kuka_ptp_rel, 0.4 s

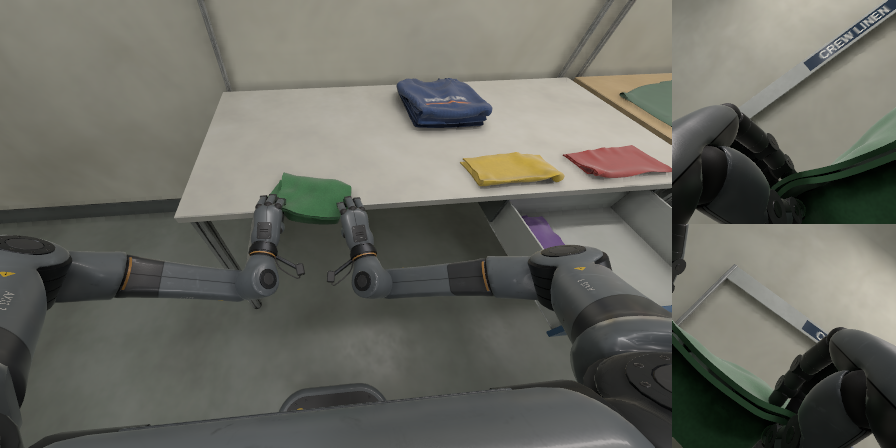R joints 43 45 -92 90 -63 -75 134, 584 -66 829, 88 10 -46, 46 5 89, 15, tips 17 30 124, 25 62 125, 6 63 125, -14 62 121. L joints 59 50 -110 95 -51 -82 142, 598 106 847, 88 -9 -48, -47 4 -88, 8, tips 17 -33 124, 24 -58 125, 6 -56 125, -14 -58 121. Torso joints 617. Base. Head -5 52. Camera 125 -6 1365, 61 -5 -79, -9 -100 0

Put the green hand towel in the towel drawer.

R: PTP_REL {A1 0.02, A2 0.06, A3 0.05, A4 0.10, A5 0.05, A6 0.04, A7 -0.07}
R: GRIP(0.0)
R: SET_thumb({thumb_x 0.0, thumb_y 5.3, thumb_z -0.5})
R: SET_index({index_x -0.5, index_y -9.5, index_z 0.0})
R: SET_middle({middle_x 0.0, middle_y -6.9, middle_z -0.1})
R: SET_ring({ring_x 0.5, ring_y -6.1, ring_z 0.1})
L: PTP_REL {A1 0.06, A2 0.23, A3 0.04, A4 0.23, A5 0.00, A6 0.08, A7 -0.05}
L: GRIP(0.0)
L: SET_thumb({thumb_x -0.3, thumb_y 3.3, thumb_z 0.1})
L: SET_index({index_x -0.5, index_y 7.0, index_z -0.5})
L: SET_middle({middle_x 0.0, middle_y 4.7, middle_z 0.2})
L: SET_ring({ring_x 0.6, ring_y 6.1, ring_z 0.1})
